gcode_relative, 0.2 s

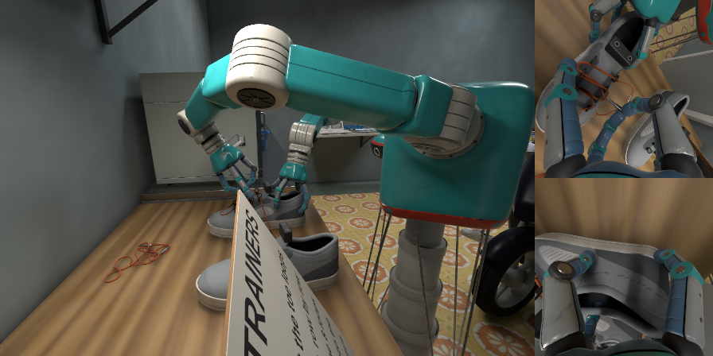R 369 172 54, 9 39 -92, -99 16 -3, 91, tips 0 -57 123, 59 0 123, 0 48 123, -54 0 123. L 432 279 135, -51 -20 -84, -65 -55 53, 0, tips 0 6 111, 80 0 120, 0 -7 111, -80 0 120. Base. Camera 100 817 364, 43 -85 -30, -89 -45 -3

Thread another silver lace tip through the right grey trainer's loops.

T1 G91 G1 X0.0 Y0.0 Z0.0 A0.0 B0.0 C0.0 S76.6
T1 M100 (thumb) 0.0 1.0 -1.0
T2 G91 G1 X-1.8 Y-24.5 Z-13.2 A0.0 B6.0 C-3.5 S0.3
T2 M100 (thumb) 0.0 -1.2 -0.8
